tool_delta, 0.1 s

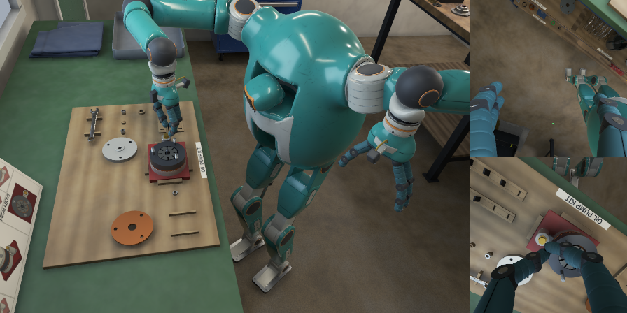R -149 697 838, 0 100 0, 72 0 -69, 7, tips 0 -7 144, 12 3 143, -12 31 147. L 332 557 521, -1 100 -1, -65 0 76, 126, tips 0 75 145, 12 -74 147, -12 -74 147. Base. Camera 822, 5 69 72, 100 -7 0

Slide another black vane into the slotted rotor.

R493514499500500481493t500507497i500492496m500500500 L500500500 B500500500
